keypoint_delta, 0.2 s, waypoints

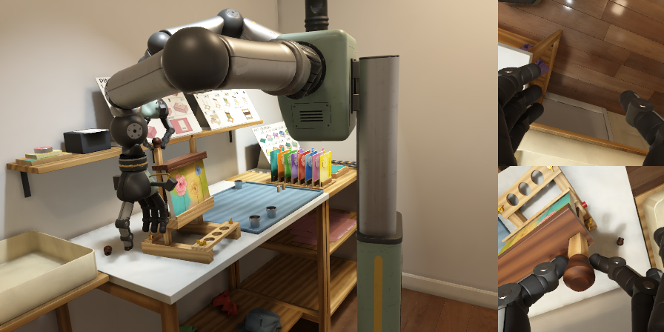R -300 188 1233, -2 100 0, -82 -2 -57, 19, tips 0 -21 143, 23 77 145, 0 15 145, -23 77 145. L -257 324 839, 0 100 0, -33 0 -94, 79, tips 0 49 145, 23 -47 147, 0 -47 147, -23 -47 147. Base. Camera 560, -1 21 98, 100 6 0

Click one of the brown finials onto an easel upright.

R500500500510501507489501492t500492500i500508496m500509500r500509496 L500500500498500496501500504t500500500i500500500m500500500r500500500 B500500500
